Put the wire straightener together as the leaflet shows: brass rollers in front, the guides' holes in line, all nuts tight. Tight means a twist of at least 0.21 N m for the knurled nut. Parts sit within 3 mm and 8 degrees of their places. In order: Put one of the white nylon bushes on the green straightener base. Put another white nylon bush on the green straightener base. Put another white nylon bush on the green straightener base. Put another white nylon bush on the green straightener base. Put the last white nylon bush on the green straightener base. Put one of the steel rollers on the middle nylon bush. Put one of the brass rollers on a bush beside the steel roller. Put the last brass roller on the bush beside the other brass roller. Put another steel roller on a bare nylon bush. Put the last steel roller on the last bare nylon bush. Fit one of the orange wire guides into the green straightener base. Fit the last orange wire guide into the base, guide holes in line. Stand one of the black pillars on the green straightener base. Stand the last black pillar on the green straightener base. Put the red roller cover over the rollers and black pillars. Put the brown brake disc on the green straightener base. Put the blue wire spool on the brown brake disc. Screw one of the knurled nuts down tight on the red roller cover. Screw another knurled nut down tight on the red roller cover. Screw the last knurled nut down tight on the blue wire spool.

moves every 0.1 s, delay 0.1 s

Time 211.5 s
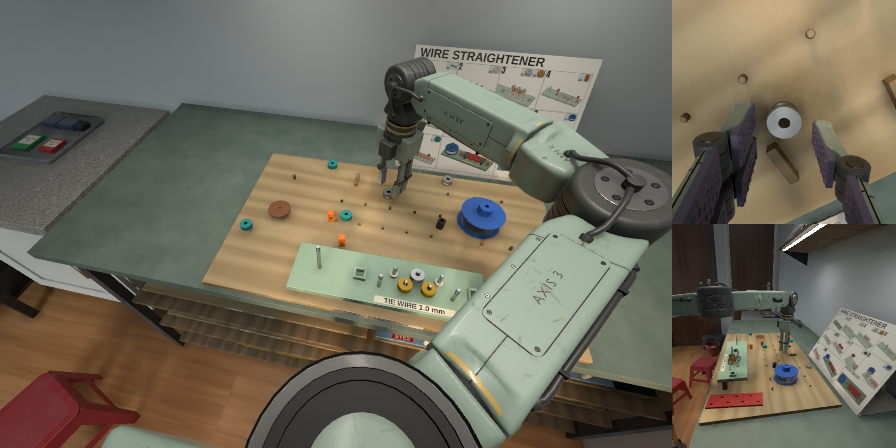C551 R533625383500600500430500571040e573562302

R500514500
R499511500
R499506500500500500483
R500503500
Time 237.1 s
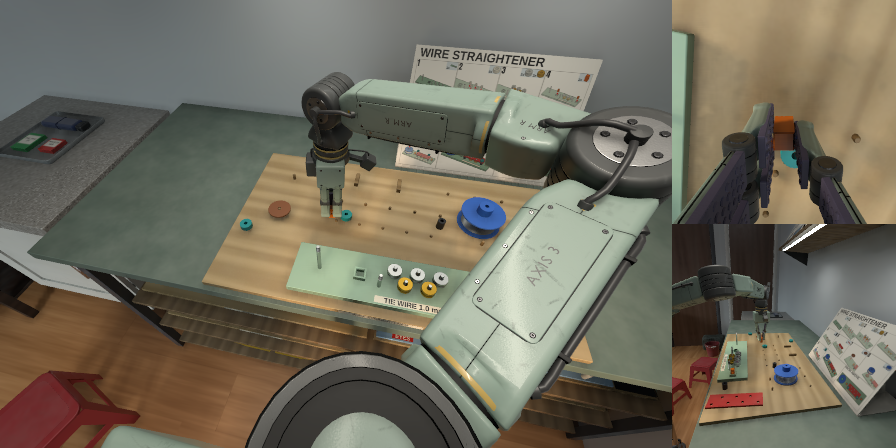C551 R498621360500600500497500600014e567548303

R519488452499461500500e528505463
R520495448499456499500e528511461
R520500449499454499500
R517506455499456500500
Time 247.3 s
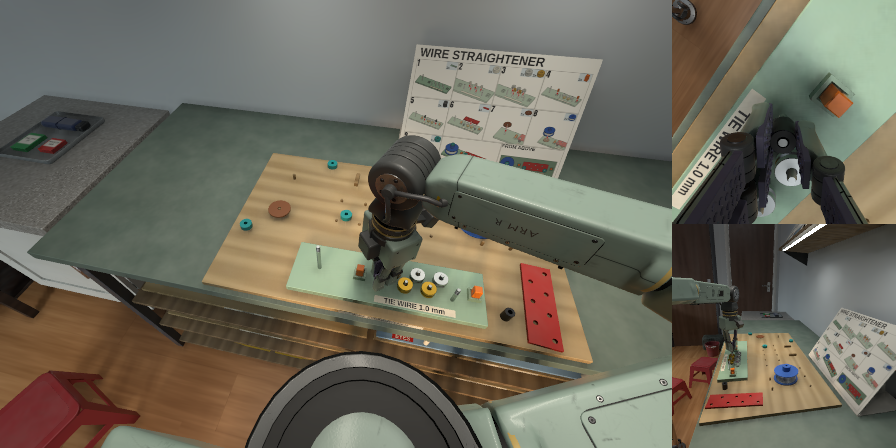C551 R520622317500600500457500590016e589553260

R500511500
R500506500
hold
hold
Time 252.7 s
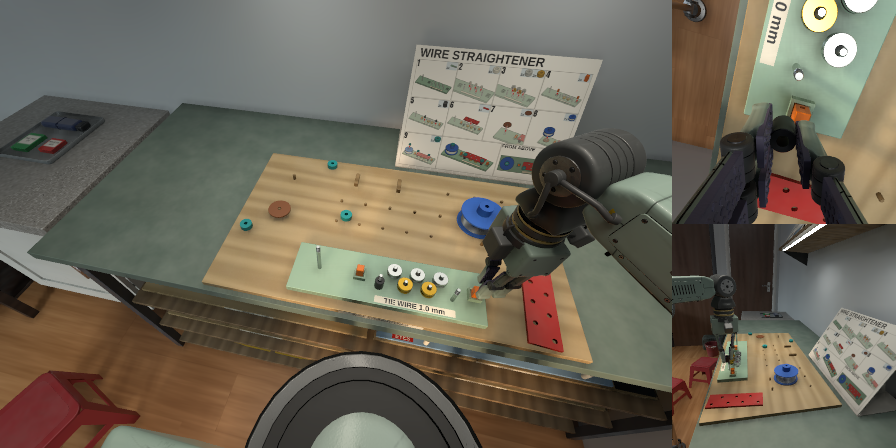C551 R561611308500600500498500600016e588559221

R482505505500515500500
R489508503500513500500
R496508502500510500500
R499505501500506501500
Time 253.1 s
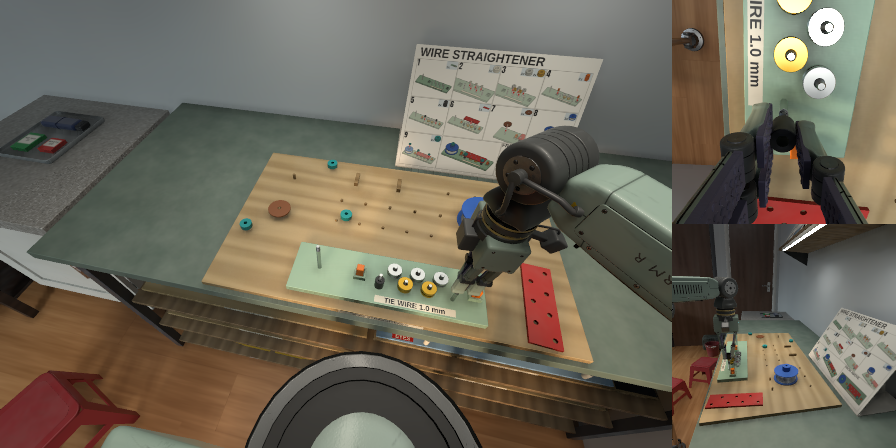C551 R555613310501600500518500598016e589556226

R500501500
hold
hold
R500502500
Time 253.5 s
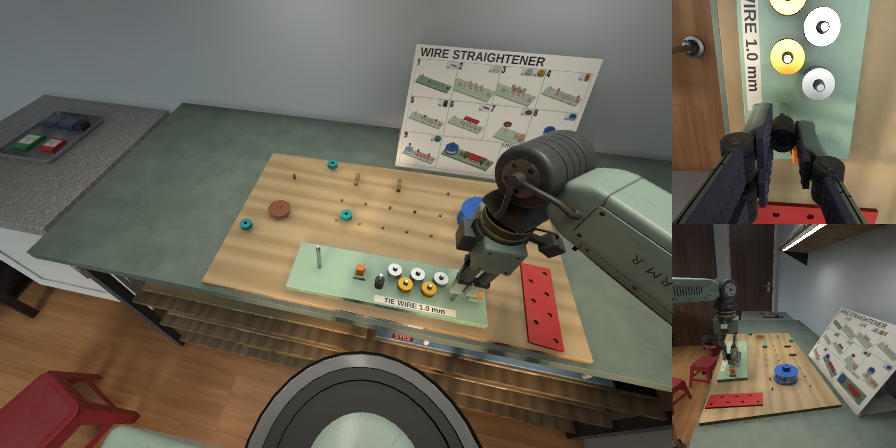C551 R555614310500600500521500598016e589556226

R500503500
R500504500
R500506500
R500508500
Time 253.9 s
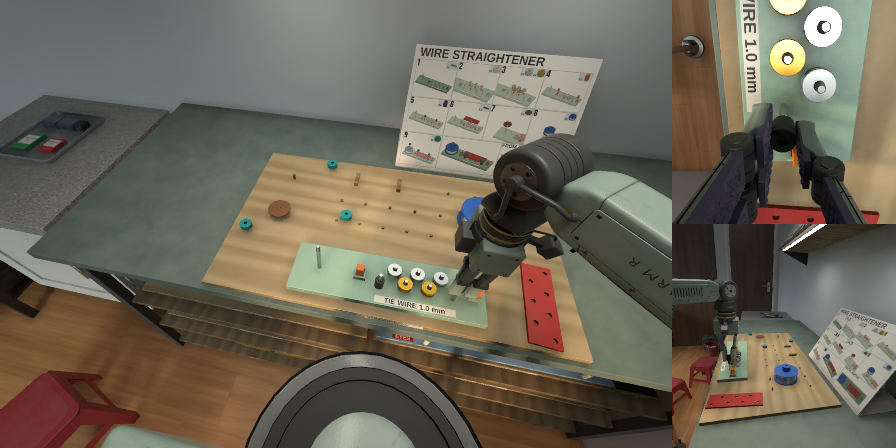C551 R555615310500600500521500598016e589556226

R500509500
R500509500
R500507500
R500504500
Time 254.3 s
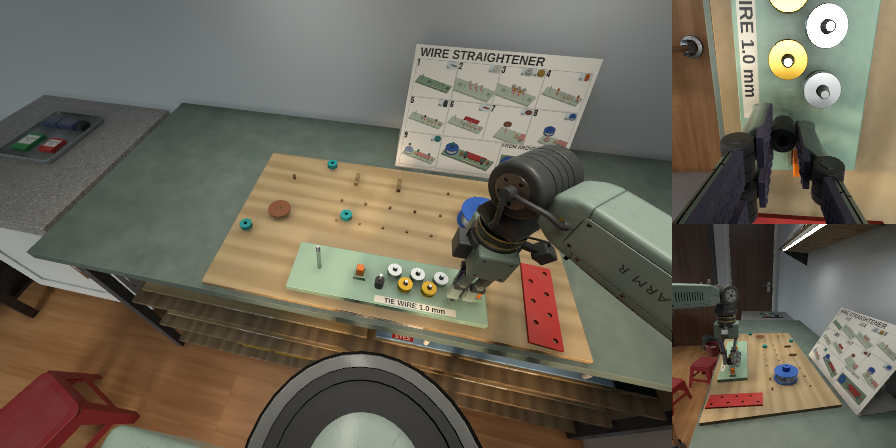C551 R555619310500600500521500598016e589558227

hold
hold
hold
R500503500
R500508500
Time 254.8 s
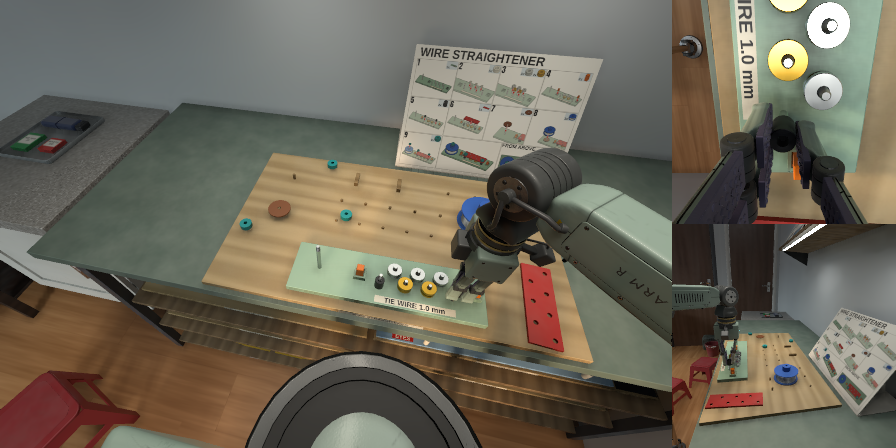C551 R555619310500600500521500598016e589558227

R500512500
R500514500
R500510500
R500506500
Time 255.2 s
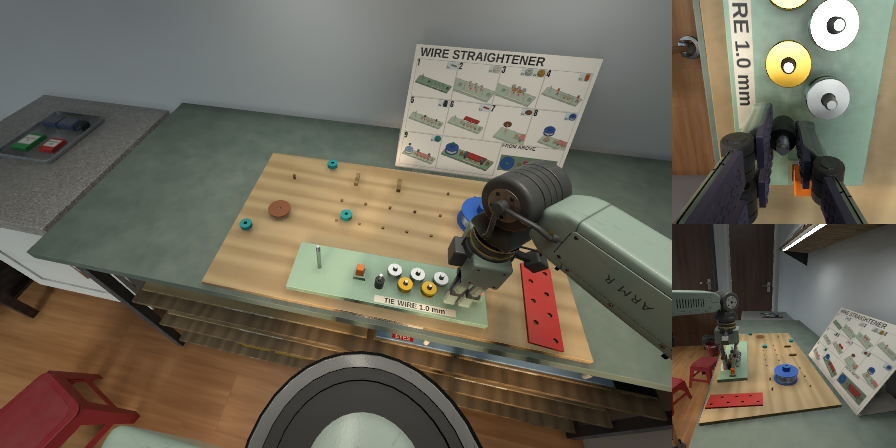C551 R555624310500600500521500598016e590560227

hold
R500501500
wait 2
R500500500500500500510
R500500500500500500507
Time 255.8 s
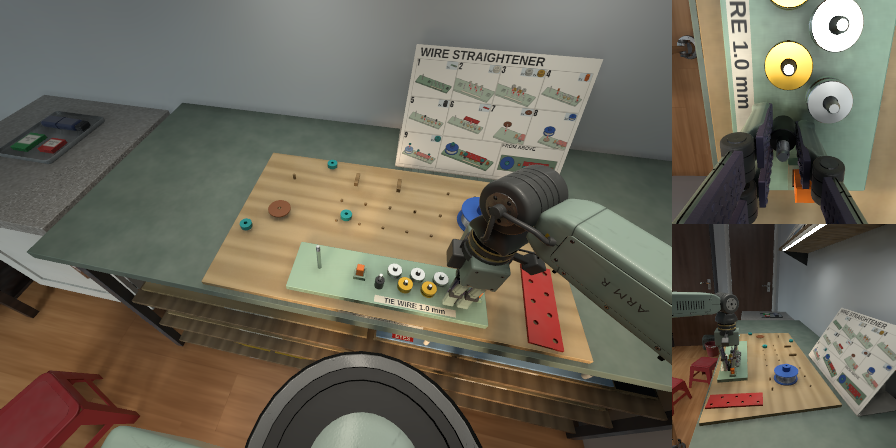C551 R555625310500600500521500598016e590561227

hold
hold
hold
hold
R500491500
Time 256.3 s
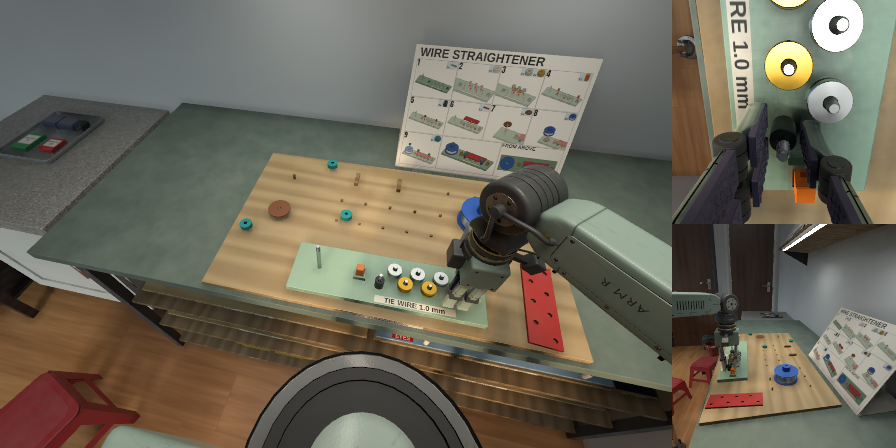C551 R555625310500600500521500598023e590561227

R501481500
R504473500e498491497
R510470500500499500513
R523476500500490500500
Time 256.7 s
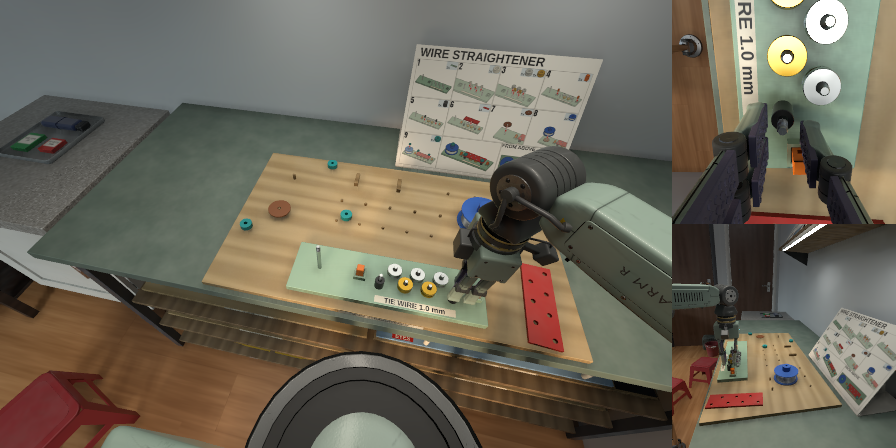C551 R556617310500600500521500598023e589558226

R536487499500480500525
R544495499500472500500
R546500499500467500526
R546505499500462499500
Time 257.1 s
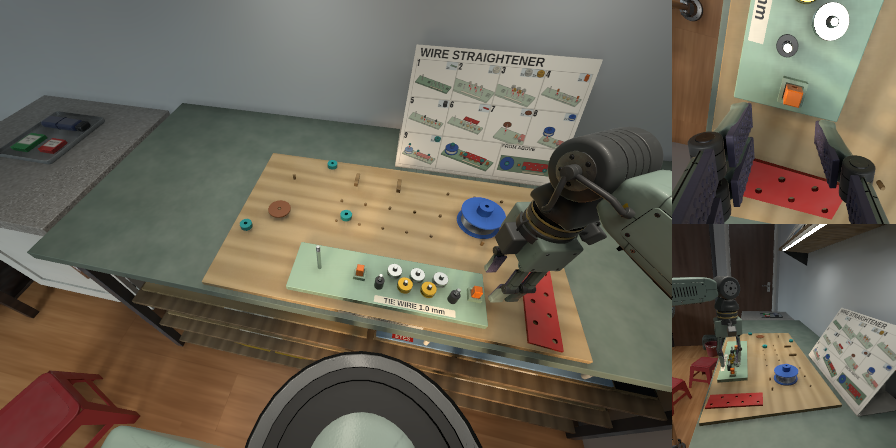C551 R571612310499600500490500599048e588560222

R544509499500460499515
R543515499500459499500
R539520499500459499500
R529524499500461499500
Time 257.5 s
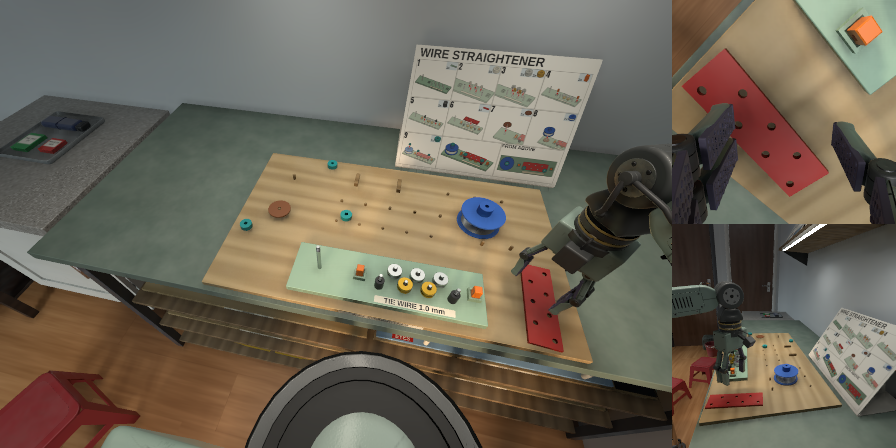C551 R589616309499600500437499577068e589567220

R520525499500464499500
R511520500500469499500
R504515500500475499500e501513500
R501508500500486499500
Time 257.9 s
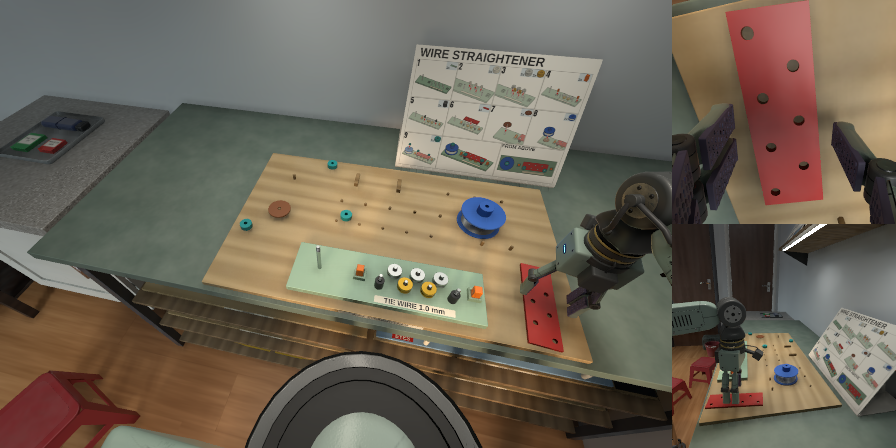C551 R597625309500600500407500537068e589574219

hold
R500500500500499500500
hold
hold
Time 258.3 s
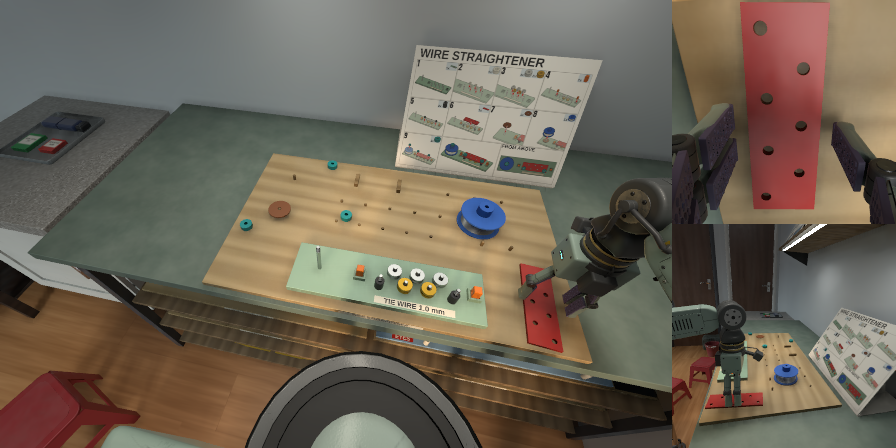C551 R597627309500600500404500529068e589576220

R500505500
R500509501
R500510501
R500508501501500500481
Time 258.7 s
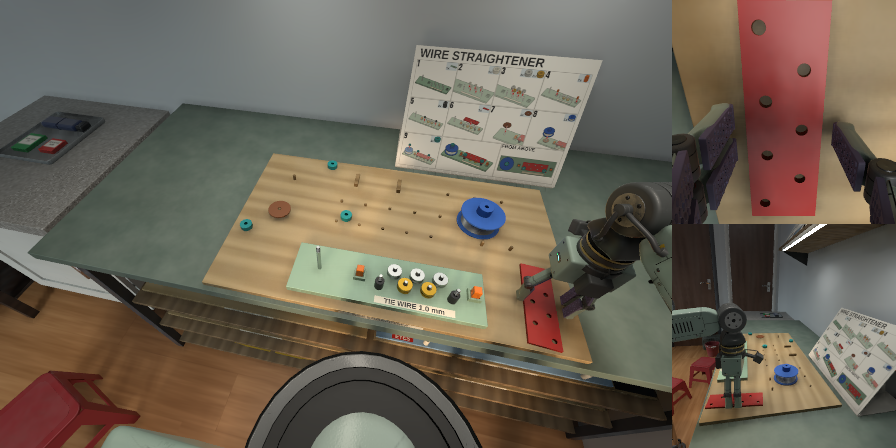C551 R597630309500600500404500529068e589577220

R500505500
hold
hold
hold
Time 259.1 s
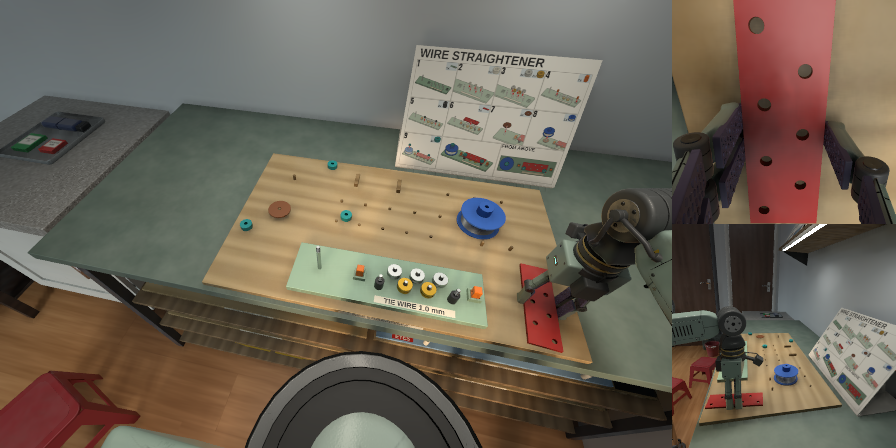C551 R597631309500600501404500529056e589579219

hold
R499491500
R497480501499502500490
R488471502500508500500
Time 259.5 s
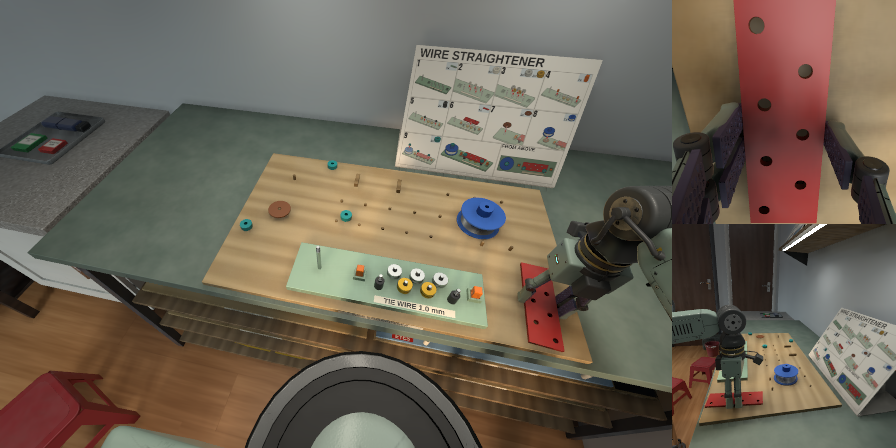C551 R597629309500600500404500530056e589578219

R477468503500516500500
R464471505500523500500
R456476506500527500500
R450483507500531500500
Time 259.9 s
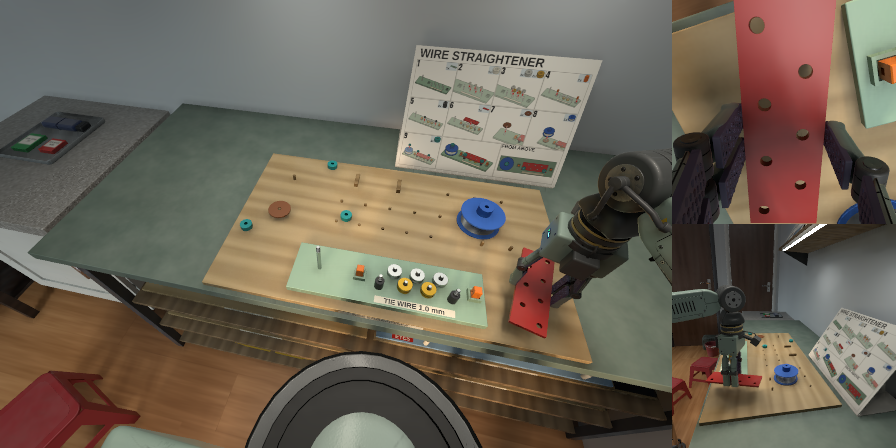C551 R585617311501600500415500553056e590571221

R448487508500533501500
R448491508500535501500
R448494507500535501500
R447498507500535501500
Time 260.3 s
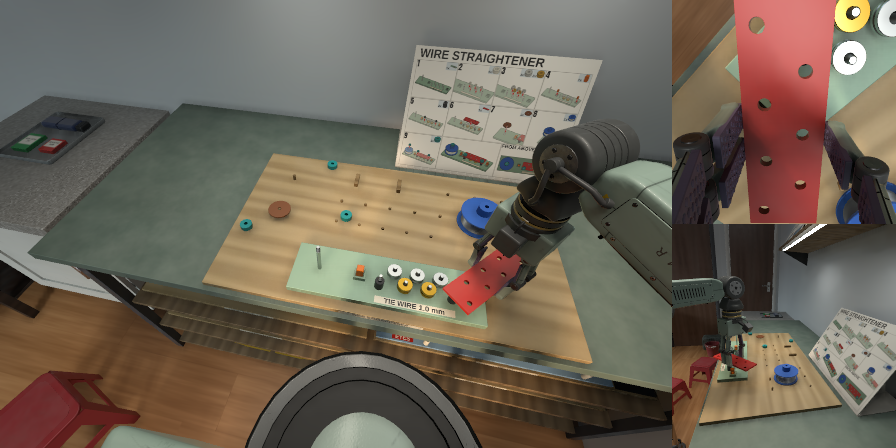C551 R564612314501600500450500587056e590562227

R448501507500534501500
R455504507500532501500
R463507506500529501500e499488524
R475509504501526501500
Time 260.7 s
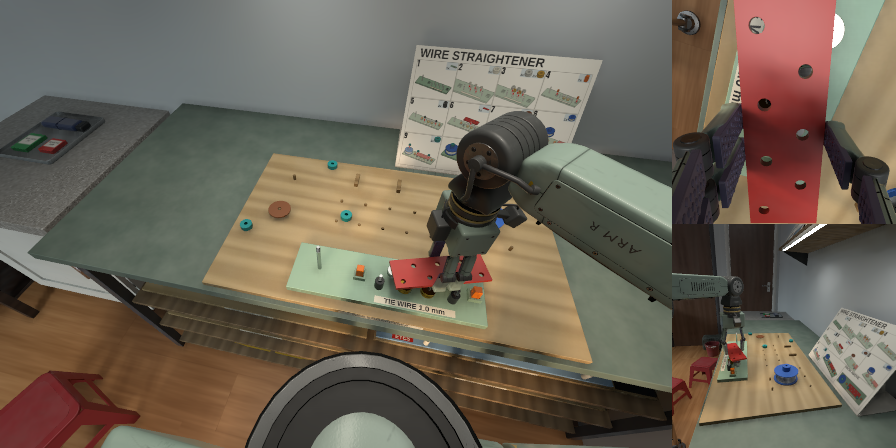C551 R544613317501600500496500600056e590553238

R486510502501521501500
R495506501500512501500
hold
hold
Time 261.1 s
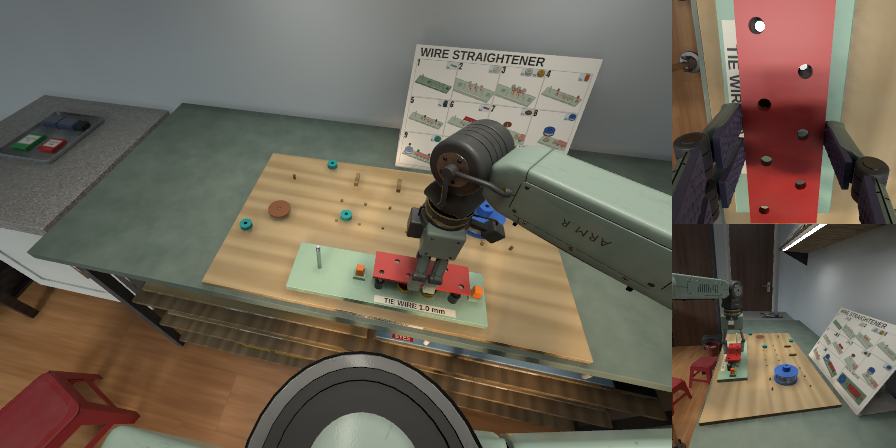C551 R538615317500600500521500598056e589550243

hold
R500501500
R500503500
R500505500
R500505500
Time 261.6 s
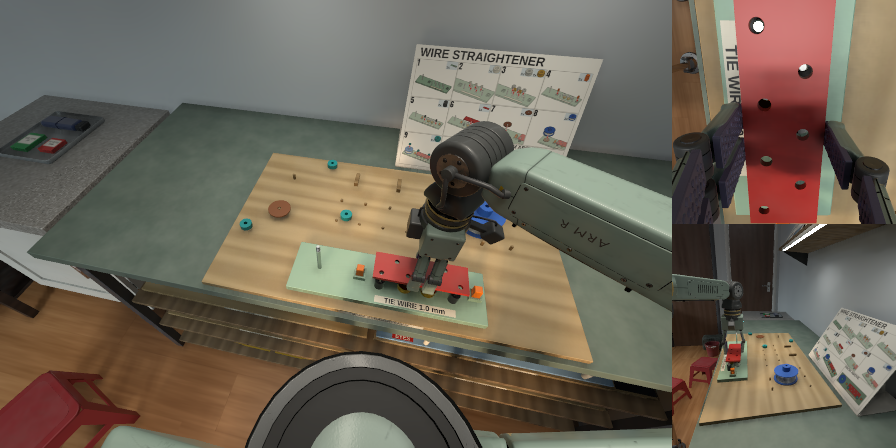C551 R538616317500600500521500598056e589550243

R500505500
R500505500
R500507500
R500509499
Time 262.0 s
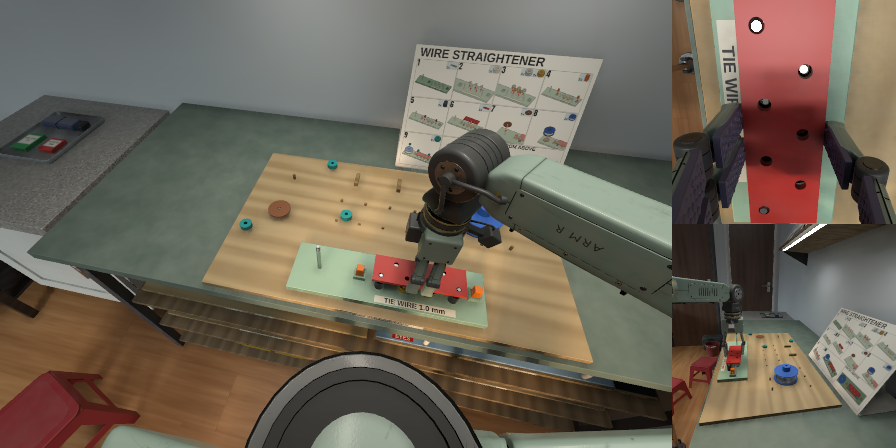C551 R538619318500600500521500598056e590551243

R500507499
R500504500
hold
hold
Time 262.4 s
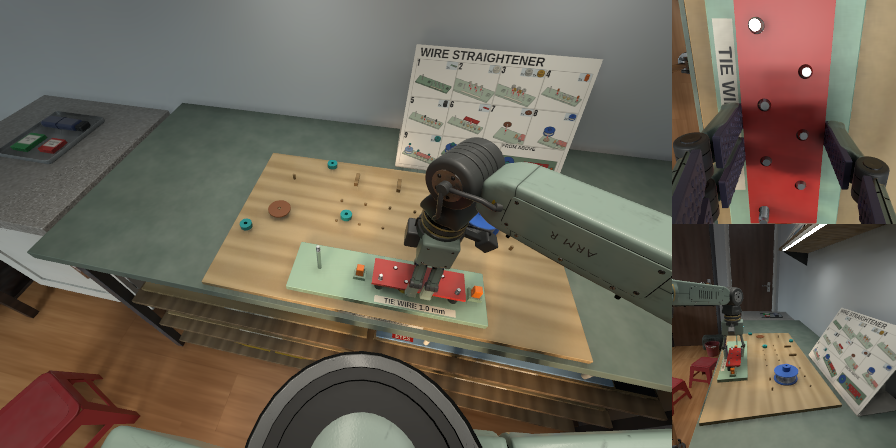C551 R538622317500600500521500598056e590552244

R500501500500500500510
R500501500500500500506
hold
hold
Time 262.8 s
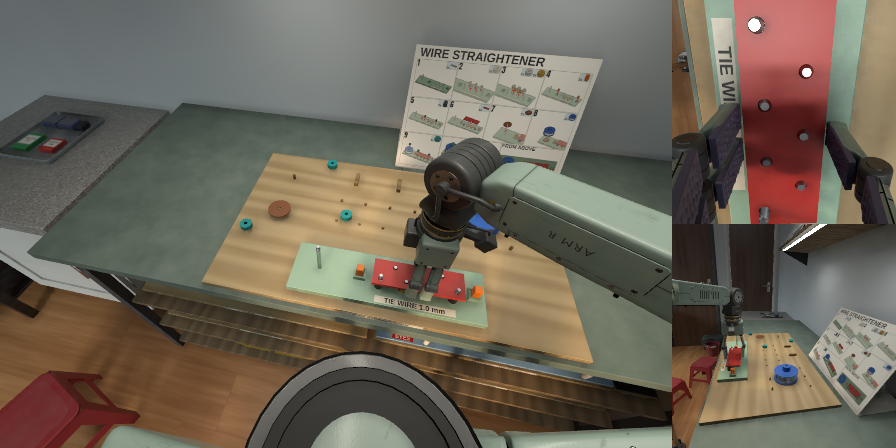C551 R538622317500600500521500598062e590552244

hold
hold
R498491502
R493483505
R482483513500498500500
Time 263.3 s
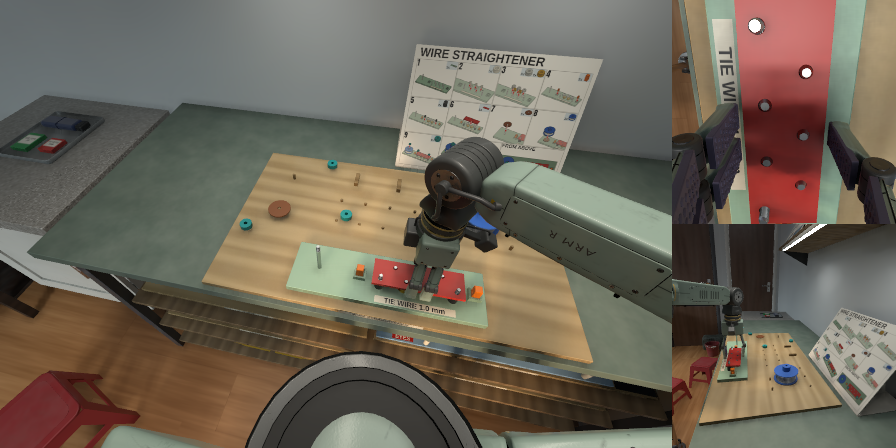C551 R538620318500600500521500598062e590552244

R470488522500496500500
R460492529500495500500
R457495530500494500503e488494558
R456497531500493500500e485497558
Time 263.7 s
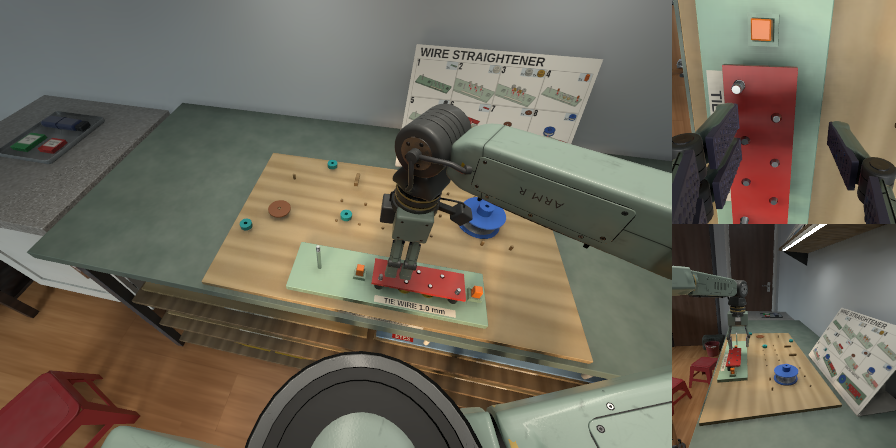C551 R526615326500600500516500599062e587546260

R455498532501492500500e480497557
R456500531501492500500
R456501531501492501500
R455502532500492501500
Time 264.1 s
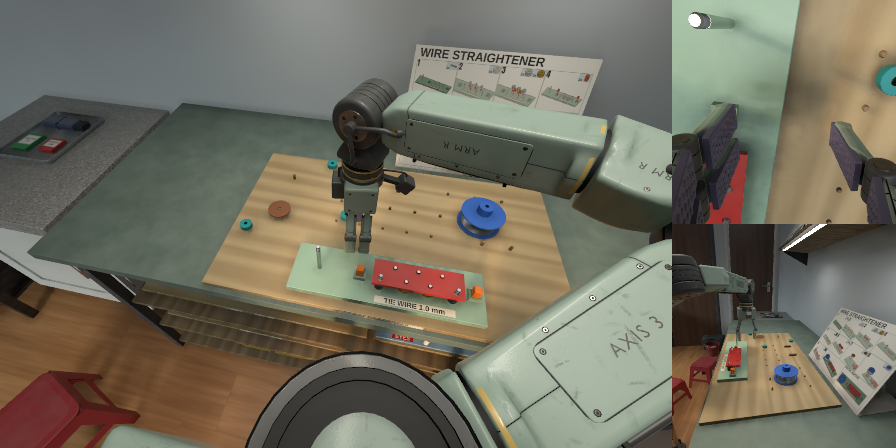C551 R508614339501600500505500600065e579545285

R455503532500491500500
R456505531501491500500
R456506531501492501500e465510540
R457509532501492501500e464514538
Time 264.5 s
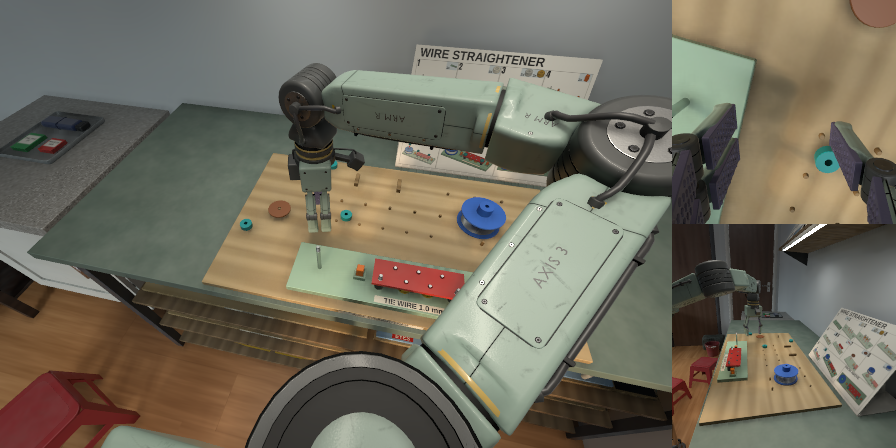C551 R488615353501600499493501600065e564546305

R459511530501492500500
R464514526501493500500
R470516521501493501500
R483516514501494501500
